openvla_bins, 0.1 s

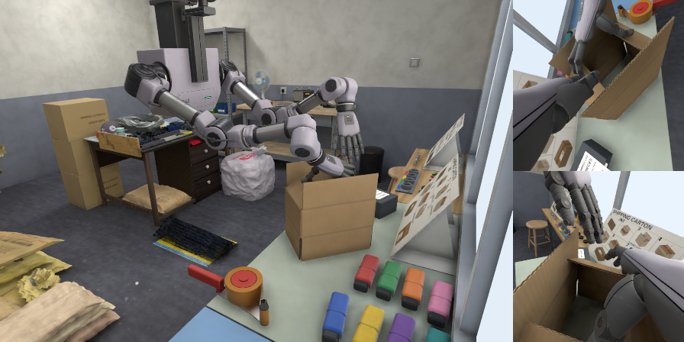R 241 31 1072, 1 69 72, 99 -11 10, 96, tips 11 -37 107, 29 132 104, 5 133 105, -19 129 105, -45 125 81. L 318 -89 1189, 2 74 67, -5 -67 74, 30, tips 56 -104 74, 30 -143 97, 5 -153 102, -20 -145 98, -44 -122 85. Base. Camera 646, -3 -94 -35

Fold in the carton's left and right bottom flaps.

128 128 128 128 128 128 255 129 128 128 128 128 128 128 128 128 128 130 127 128 128 128 128 128 128 128 128 128 80 128 128 128 128 128 128 128 128 128 128 128 128 128 128 128 128 128 128
